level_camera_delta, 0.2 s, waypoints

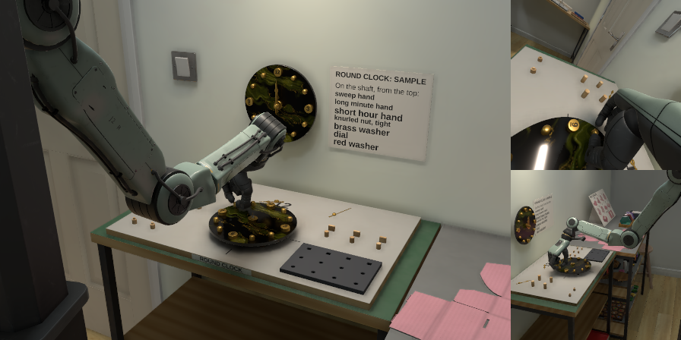R -63 618 1282, 0 100 0, -51 0 86, 8, tips 22 37 129, 23 76 131, 8 52 89, -13 49 80. Base. Camera 1517, -1 38 93, 100 2 0

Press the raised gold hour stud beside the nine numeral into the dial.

R500500500500500500499t500499500i500498500m500500500r500499500 B500500500
